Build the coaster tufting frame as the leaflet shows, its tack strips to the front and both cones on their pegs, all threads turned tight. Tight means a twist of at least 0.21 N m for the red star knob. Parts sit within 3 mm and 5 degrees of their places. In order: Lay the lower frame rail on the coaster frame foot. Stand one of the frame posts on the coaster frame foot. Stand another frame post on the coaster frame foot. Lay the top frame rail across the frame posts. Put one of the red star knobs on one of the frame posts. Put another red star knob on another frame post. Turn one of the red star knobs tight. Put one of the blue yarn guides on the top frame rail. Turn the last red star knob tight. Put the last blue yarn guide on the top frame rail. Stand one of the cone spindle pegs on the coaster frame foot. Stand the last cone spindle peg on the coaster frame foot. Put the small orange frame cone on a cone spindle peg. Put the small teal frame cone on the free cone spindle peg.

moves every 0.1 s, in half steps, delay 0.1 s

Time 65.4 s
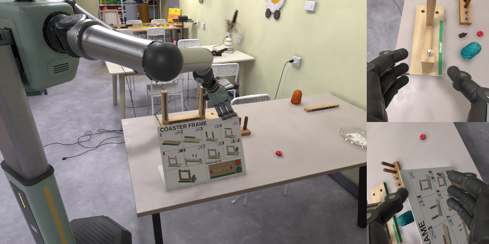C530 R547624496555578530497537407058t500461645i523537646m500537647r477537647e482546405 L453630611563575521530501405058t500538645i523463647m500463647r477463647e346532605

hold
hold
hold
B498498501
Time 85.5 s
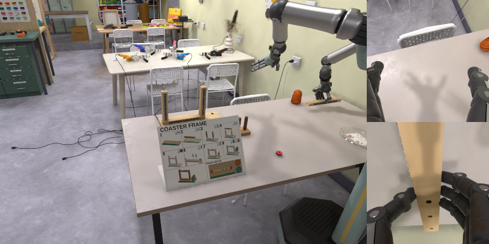C530 R765698687526596509469500595030t500476644i523524646m500524647r477524647e786576645 L636630659502575566600501496126t500573646i523402633m500426647r477399631e605531555

Li500496496r500498498 B493496495
B485491489
B482489487
B487492492
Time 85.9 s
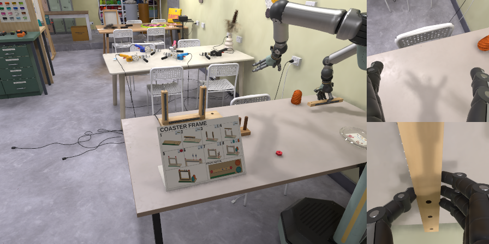C530 R770698685527596508471500596030t500476644i523524646m500524647r477523646e791576643 L640630659504575566600500495126t500575645i523402634m500426647r477399631e609531556

hold
Li500496496
hold
hold
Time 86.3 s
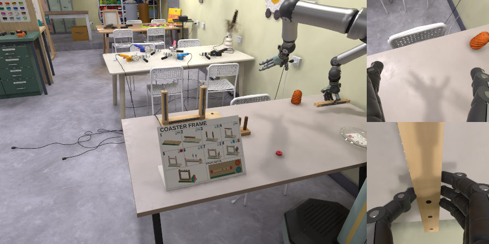C530 R778698683526596508472499596030t500476644i523524646m500524647r477523646e796576640 L648629658504575566600501493126t500575645i523403634m500426647r477399631e613532556

hold
hold
Li500496497
hold
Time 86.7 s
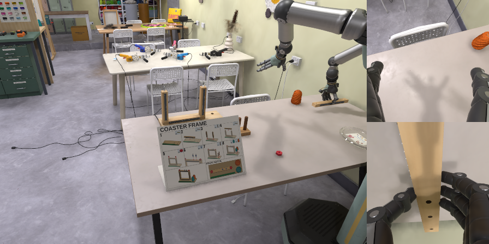C530 R776698683527596508472500596030t500476644i523524646m500524647r477523646e796576641 L646630658504575566600500493126t500575645i523403634m500426647r477399631e613531556

hold
R496496499 L491520461497494494500t500499500i500496496m500501500r500498498
L489538420491488489500t500495500m500505500
L487548396487482485500t500492500m500508500
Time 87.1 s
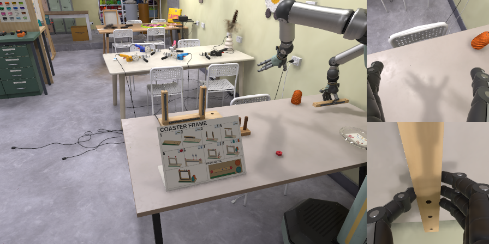C530 R777698683527596508472500596030t500476644i523524646m500524647r477523646e796576641 L646631656504575566600499495126t500575645i523400632m500426647r477399631e612532555

L486552388486478483500t500490500m500510500r500498498
L486556388481474482500t500490500m500510500e460546444
L486556391480470481500t500491500m500510500
L484560390478466479500t500493499m500510499
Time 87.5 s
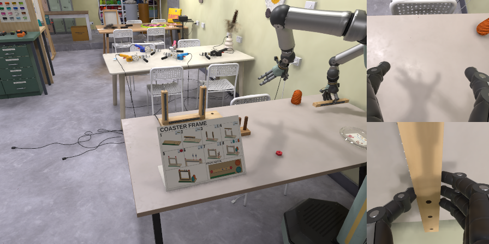C530 R777697683527596508472500596030t500476644i523524646m500524647r477523646e796576641 L644643633504582557598487512110t500565645i523402633m500437647r477400631e603538543

L486556394479464482500t500494499m500510499e475542451
L486556391476462482500t500494500m500510500e475548445
L486556388476460482500t500493500m500510500e482542449
L486554391477460483500t500492500m500511500e490526462
